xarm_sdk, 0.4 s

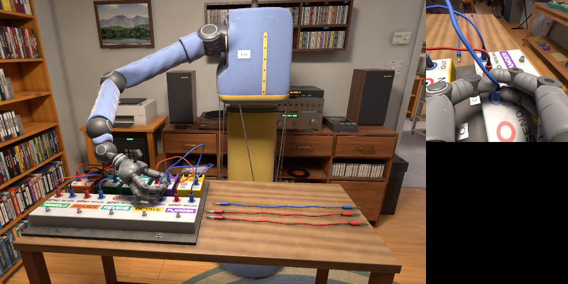R 798 -314 90, 25 87 -43, 96 -27 2, 0, tips 0 -10 156, 15 -3 156, -15 15 160. Base. Camera 1542 -36 537, -94 -13 -33, -13 99 -1
arm.set_servo_cartesian([797.9, -313.7, 90.1, 177.5, -64.3, 76.8])
arm.set_gripper_position(0)
arm.move_thumb(0.0, -10.2, 156.3)
arm.move_index(15.2, -2.6, 155.6)
arm.move_middle(-15.2, 15.0, 159.6)
base.move(0.0, 0.0, 0.0)

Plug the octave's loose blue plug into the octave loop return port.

arm.set_servo_cartesian([792.8, -323.8, 98.1, 179.9, -64.9, 74.7])
arm.set_gripper_position(129)
arm.move_thumb(0.0, -24.0, 159.2)
arm.move_index(15.2, 23.9, 160.7)
arm.move_middle(-15.2, 22.5, 160.5)
base.move(0.0, -0.1, 0.0)
